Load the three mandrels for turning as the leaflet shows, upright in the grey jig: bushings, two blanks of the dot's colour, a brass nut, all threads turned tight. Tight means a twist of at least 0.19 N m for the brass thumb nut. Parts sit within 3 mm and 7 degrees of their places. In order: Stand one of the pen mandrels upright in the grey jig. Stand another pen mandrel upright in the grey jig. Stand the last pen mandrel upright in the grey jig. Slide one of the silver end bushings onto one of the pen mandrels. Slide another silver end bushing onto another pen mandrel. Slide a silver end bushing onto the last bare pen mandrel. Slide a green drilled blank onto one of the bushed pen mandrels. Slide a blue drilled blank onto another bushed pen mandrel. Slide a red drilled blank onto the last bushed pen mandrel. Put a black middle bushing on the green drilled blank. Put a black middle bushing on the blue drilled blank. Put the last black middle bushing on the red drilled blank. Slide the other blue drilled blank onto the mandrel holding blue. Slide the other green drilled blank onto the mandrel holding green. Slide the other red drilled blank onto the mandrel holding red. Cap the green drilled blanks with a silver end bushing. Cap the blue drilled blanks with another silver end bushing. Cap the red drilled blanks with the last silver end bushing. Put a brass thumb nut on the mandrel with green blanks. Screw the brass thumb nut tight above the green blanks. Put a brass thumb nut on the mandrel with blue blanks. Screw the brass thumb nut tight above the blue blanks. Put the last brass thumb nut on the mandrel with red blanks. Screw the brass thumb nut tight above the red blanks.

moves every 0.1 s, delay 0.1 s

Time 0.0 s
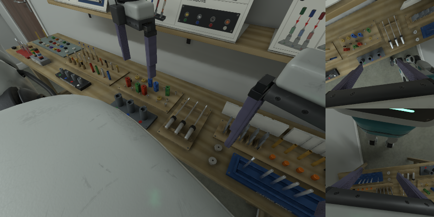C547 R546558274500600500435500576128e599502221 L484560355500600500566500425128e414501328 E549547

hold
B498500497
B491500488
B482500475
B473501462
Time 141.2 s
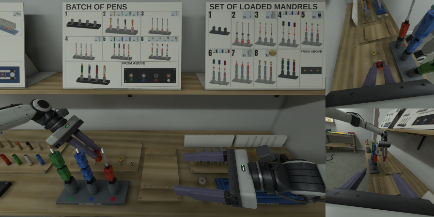C531 R516590318411534529531500595099e625522263 L435615355564577494491500400021e392545288 E504531

L511456471499499494500
L516452474499500495500
L519451478499500496500e486484480
L522450481499499498500e490483484
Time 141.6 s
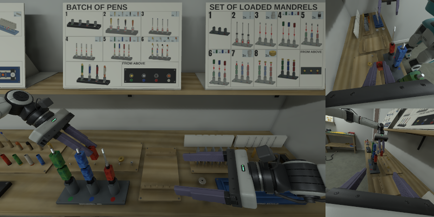C531 R516590318411534529531500595099e626522263 L441596344569572496493500400021e380538275 E504531

L524450483499499500500e494482488
L525452484500499502500
L526455484500499504500
L525462482500499505500
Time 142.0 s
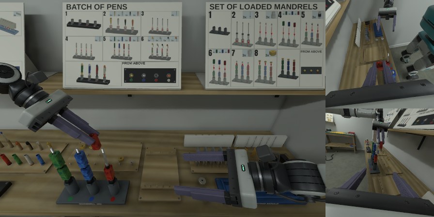C531 R516590318411534529531500595099e625522263 L451575336568573497495500400021e377531269 E504531

L523470481500498505500
L517485482500498504500
L511497484500498503500
L505501491
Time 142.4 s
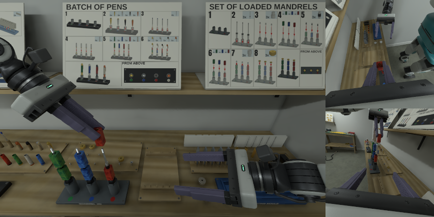C531 R516590318411534529531500595099e625522263 L460565328562578499498501400021e377526268 E504531

L501501497
hold
L500500500
hold
hold
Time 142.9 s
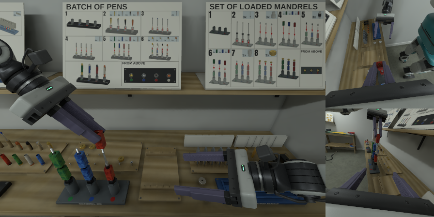C531 R516590318411534529531500595099e626522263 L461565327562579500499500400021e376526267 E504531

L500504500
L500509500
L499513500
L499516500
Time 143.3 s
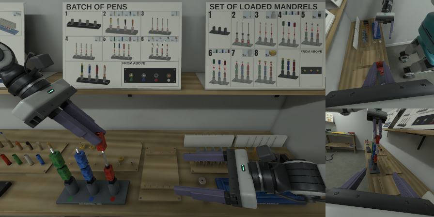C531 R516590318411534529531500595099e626522263 L461567327562579500499500400021e376526267 E504531

L500524500e498504498
L500530500
L500529500
L500524500
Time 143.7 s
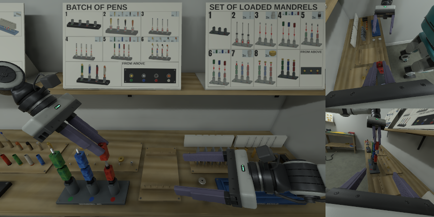C531 R516590318411534529531500595099e626523263 L461579327562579499499500400021e375529266 E504531

L500518500
L500513500
L499507500
hold
